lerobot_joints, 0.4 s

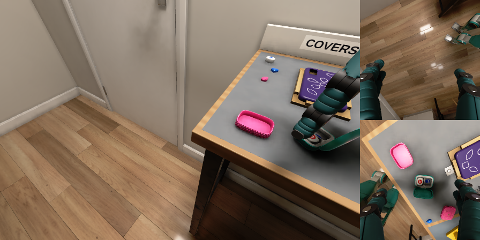R joints 69 73 -62 135 -95 86 -39, 316 -214 76, 1 1 -100, 43 -90 -1, 126, tips 0 -72 147, 12 72 147, -12 72 148. L joints 75 77 -43 95 -85 109 -118, 456 358 237, 0 0 -100, -90 -43 0, 126, tips 0 75 145, 12 -74 147, -12 -74 147. Torso joints 484. Base. Head -6 45. Camera 189 -8 193, 71 -7 -70, -10 -99 0
{"right_j1.pos": 68.7, "right_j2.pos": 73.3, "right_j3.pos": -62.5, "right_j4.pos": 135.0, "right_j5.pos": -95.1, "right_j6.pos": 85.9, "right_j7.pos": -38.7, "right_grip.pos": 100, "right_thumb_x.pos": 0.0, "right_thumb_y.pos": -72.1, "right_thumb_z.pos": 146.5, "right_index_x.pos": 11.5, "right_index_y.pos": 72.4, "right_index_z.pos": 147.4, "right_middle_x.pos": -11.5, "right_middle_y.pos": 72.4, "right_middle_z.pos": 147.5, "left_j1.pos": 75.2, "left_j2.pos": 76.6, "left_j3.pos": -42.8, "left_j4.pos": 94.6, "left_j5.pos": -84.6, "left_j6.pos": 108.7, "left_j7.pos": -118.1, "left_grip.pos": 100, "left_thumb_x.pos": 0.0, "left_thumb_y.pos": 75.1, "left_thumb_z.pos": 145.5, "left_index_x.pos": 11.5, "left_index_y.pos": -74.1, "left_index_z.pos": 146.5, "left_middle_x.pos": -11.5, "left_middle_y.pos": -74.1, "left_middle_z.pos": 146.5, "t1.pos": 484.4, "forward.pos": 0.0, "left.pos": 0.0, "turn_left.pos": 0.0, "pan.pos": -5.8, "tilt.pos": 44.7}

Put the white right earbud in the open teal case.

{"right_j1.pos": 68.6, "right_j2.pos": 73.3, "right_j3.pos": -62.2, "right_j4.pos": 135.1, "right_j5.pos": -95.0, "right_j6.pos": 86.1, "right_j7.pos": -34.7, "right_grip.pos": 100, "right_thumb_x.pos": 0.0, "right_thumb_y.pos": -70.5, "right_thumb_z.pos": 145.7, "right_index_x.pos": 11.5, "right_index_y.pos": 69.7, "right_index_z.pos": 147.1, "right_middle_x.pos": -11.5, "right_middle_y.pos": 69.6, "right_middle_z.pos": 147.2, "left_j1.pos": 75.2, "left_j2.pos": 76.6, "left_j3.pos": -42.8, "left_j4.pos": 94.6, "left_j5.pos": -84.6, "left_j6.pos": 108.7, "left_j7.pos": -118.1, "left_grip.pos": 100, "left_thumb_x.pos": 0.0, "left_thumb_y.pos": 75.2, "left_thumb_z.pos": 145.4, "left_index_x.pos": 11.5, "left_index_y.pos": -74.1, "left_index_z.pos": 146.5, "left_middle_x.pos": -11.5, "left_middle_y.pos": -74.1, "left_middle_z.pos": 146.5, "t1.pos": 484.4, "forward.pos": 0.1, "left.pos": -0.1, "turn_left.pos": 0.0, "pan.pos": -5.7, "tilt.pos": 44.7}
